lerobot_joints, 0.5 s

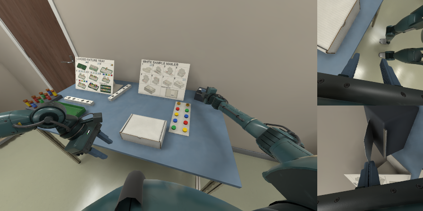R joints 44 44 -45 55 -17 -9 -3, 717 -472 128, 97 -13 -22, -19 18 -97, 0. L joints 95 61 -104 124 -77 61 -42, 352 145 165, -7 -42 -90, -99 17 0, 50. Torso joints 479. Base. Head -11 40. Camera 113 -16 557, 75 -14 -65, -19 -98 0
{"right_j1.pos": 44.1, "right_j2.pos": 44.1, "right_j3.pos": -45.3, "right_j4.pos": 55.3, "right_j5.pos": -17.1, "right_j6.pos": -9.3, "right_j7.pos": -3.1, "right_grip.pos": 0, "left_j1.pos": 94.6, "left_j2.pos": 60.6, "left_j3.pos": -103.8, "left_j4.pos": 124.5, "left_j5.pos": -77.2, "left_j6.pos": 60.7, "left_j7.pos": -41.7, "left_grip.pos": 45, "t1.pos": 479.4, "forward.pos": 0.0, "left.pos": 0.0, "turn_left.pos": 0.0, "pan.pos": -10.8, "tilt.pos": 40.2}

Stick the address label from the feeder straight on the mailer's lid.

{"right_j1.pos": 57.0, "right_j2.pos": 54.5, "right_j3.pos": -62.4, "right_j4.pos": 66.8, "right_j5.pos": 1.7, "right_j6.pos": -17.1, "right_j7.pos": -7.2, "right_grip.pos": 0, "left_j1.pos": 94.6, "left_j2.pos": 60.6, "left_j3.pos": -103.8, "left_j4.pos": 124.4, "left_j5.pos": -77.2, "left_j6.pos": 60.7, "left_j7.pos": -41.7, "left_grip.pos": 45, "t1.pos": 479.3, "forward.pos": 0.0, "left.pos": 0.2, "turn_left.pos": 0.0, "pan.pos": -10.6, "tilt.pos": 40.2}
